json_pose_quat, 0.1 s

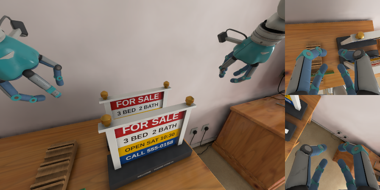R 457 -400 330, 47 -14 -87, -12 -99 10, 38, tips 0 -26 123, 25 0 123, 0 26 123, -26 0 123. L 446 168 328, 47 -13 -87, 62 -65 43, 38, tips 0 26 123, 26 0 123, 0 -25 123, -26 0 123. Base. Head -12 29. Camera 165 -18 441, 86 -18 -48, -20 -98 0
{"right": {"position": [0.457, -0.400, 0.330], "rotation": [0.061, 0.966, -0.046, 0.248], "gripper": 0.038, "thumb": [0.000, -0.026, 0.123], "index": [0.025, 0.000, 0.123], "middle": [0.000, 0.026, 0.123], "ring": [-0.026, 0.000, 0.123]}, "left": {"position": [0.446, 0.168, 0.328], "rotation": [0.157, 0.887, 0.386, 0.198], "gripper": 0.038, "thumb": [0.000, 0.026, 0.123], "index": [0.026, 0.000, 0.123], "middle": [0.000, -0.025, 0.123], "ring": [-0.026, 0.000, 0.123]}, "base": [0.000, 0.000, 0.000], "head": [-0.202, 0.501]}

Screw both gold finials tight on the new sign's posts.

{"done": true}
